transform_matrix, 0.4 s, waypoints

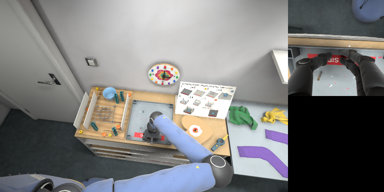R 537 -508 31, 1 0 -100, 3 100 0, 25, tips 0 -24 176, 15 24 178, -15 23 178. Base. Camera 130 -499 1312, 52 6 -85, 11 -99 0
matrix: -1.000 0.028 0.009 0.537 0.028 1.000 -0.002 -0.508 -0.009 -0.002 -1.000 0.031; gripper: 0.025; thumb: 0.000 -0.024 0.176; index: 0.015 0.024 0.178; middle: -0.015 0.023 0.178
base: 0.000 0.000 0.000

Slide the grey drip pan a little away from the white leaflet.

matrix: -1.000 0.012 -0.003 0.554 0.012 1.000 0.000 -0.508 0.003 0.000 -1.000 0.062; gripper: 0.024; index: 0.015 0.022 0.178
base: 0.000 0.000 -0.002
